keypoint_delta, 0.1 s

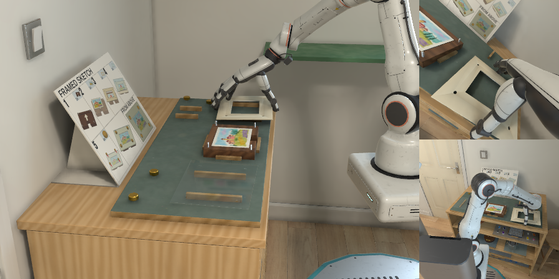R 131 626 1740, -2 100 0, -100 -2 2, 136, tips 22 -33 166, 35 186 155, 5 176 174, -22 188 155, -39 134 152. Base. Camera 664, 0 39 92, 100 1 0

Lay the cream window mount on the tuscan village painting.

R500489500500501501500501501t499506503i500500500m500491504r500499500l500501500 B500500500
